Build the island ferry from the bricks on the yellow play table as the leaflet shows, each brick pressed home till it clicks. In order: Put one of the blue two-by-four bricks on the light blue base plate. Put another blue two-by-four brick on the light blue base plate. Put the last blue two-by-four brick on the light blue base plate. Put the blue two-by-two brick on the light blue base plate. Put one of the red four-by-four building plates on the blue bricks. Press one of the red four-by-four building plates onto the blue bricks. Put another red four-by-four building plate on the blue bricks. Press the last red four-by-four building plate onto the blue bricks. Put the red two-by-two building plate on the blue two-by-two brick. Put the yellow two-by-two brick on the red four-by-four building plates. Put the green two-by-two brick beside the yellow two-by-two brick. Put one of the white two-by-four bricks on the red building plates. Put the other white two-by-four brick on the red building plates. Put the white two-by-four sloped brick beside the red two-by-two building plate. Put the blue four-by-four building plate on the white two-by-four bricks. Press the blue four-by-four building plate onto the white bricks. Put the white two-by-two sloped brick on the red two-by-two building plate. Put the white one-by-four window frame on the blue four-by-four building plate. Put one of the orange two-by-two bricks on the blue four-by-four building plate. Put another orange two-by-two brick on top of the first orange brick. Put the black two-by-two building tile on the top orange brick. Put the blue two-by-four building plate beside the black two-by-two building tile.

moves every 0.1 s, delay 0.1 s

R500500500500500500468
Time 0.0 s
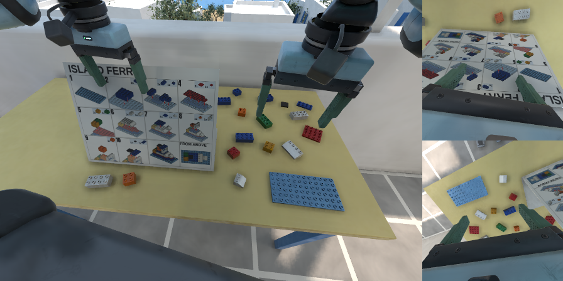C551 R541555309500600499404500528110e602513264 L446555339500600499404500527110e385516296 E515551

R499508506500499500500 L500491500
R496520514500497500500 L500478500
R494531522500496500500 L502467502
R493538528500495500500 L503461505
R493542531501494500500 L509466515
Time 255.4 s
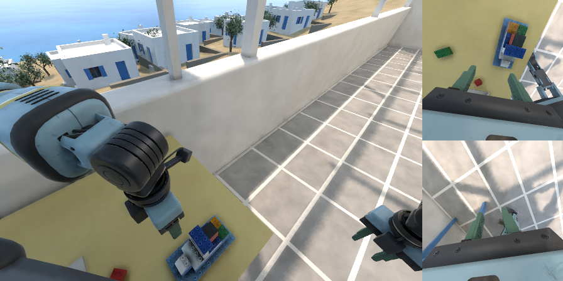C543 R604624276501600500542500409039e641561209 L475593285500600499566499425072e401530303 E510544

hold
hold
L499500500
hold
hold
hold
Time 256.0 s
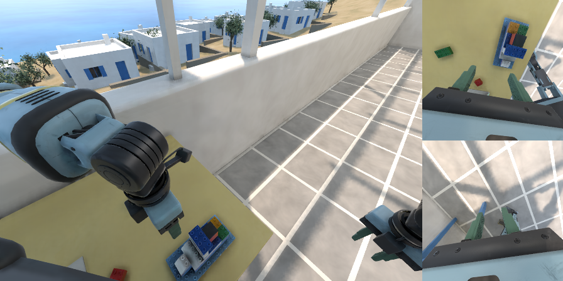C543 R604624276501600500542500409039e641561209 L475593285500600499566499425072e401530303 E510544

hold
hold
hold
hold
hold
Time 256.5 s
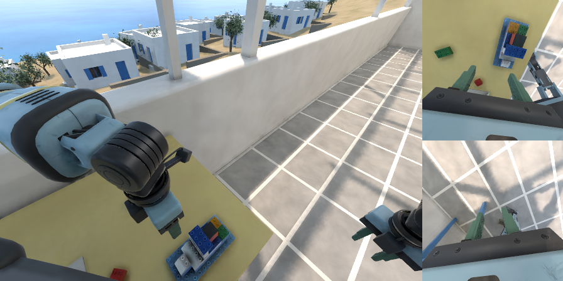C543 R604624276501600500542500409039e641561209 L475593285500600499566499425072e401530303 E510544

hold
hold
hold
hold
hold
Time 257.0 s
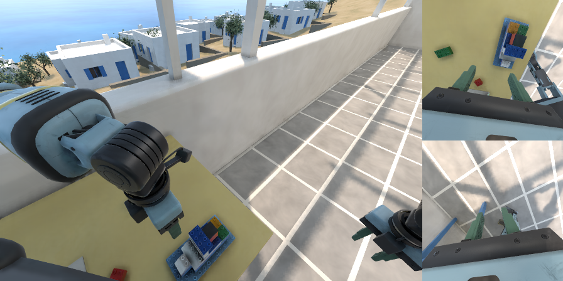C543 R604624276501600500542500409039e641561209 L475593285500600499566499425072e401530303 E510544

done
